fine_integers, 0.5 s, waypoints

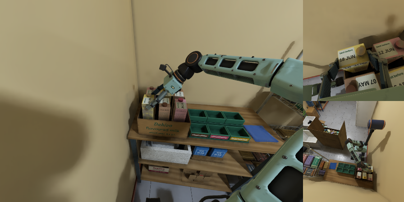R 481 176 216, 3 67 -74, 100 -5 0, 89. Base. Head 4 35. Camera 9 141 552, 81 5 -58, 6 -100 0
48111,17571,21562,-18397,-17461,-7110,8863,0,0,0,630,6190

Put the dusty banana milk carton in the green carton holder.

48399,17496,41723,-19344,-16614,-7605,7923,4,-3,-2,633,6191
